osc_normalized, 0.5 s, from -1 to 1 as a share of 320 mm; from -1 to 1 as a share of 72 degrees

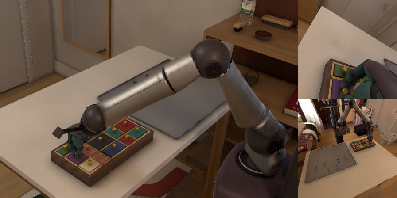R 581 247 63, 3 0 -100, 87 -50 3, 7, tips 16 33 124, 24 55 126, 7 56 125, -10 42 59, -22 40 53. Base. Camera -55 990 880, 39 -75 -53, -87 -50 6

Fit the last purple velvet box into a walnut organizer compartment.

[-0.070, -0.030, 0.281, 0.000, 0.008, 0.000, 0.11, 0.000, -0.059, 0.002, 0.001, 0.071, 0.000, 0.002, 0.071, 0.001, 0.000, -0.005, 0.010, -0.001, 0.000, 0.007, 0.000, 0.000, 0.000]
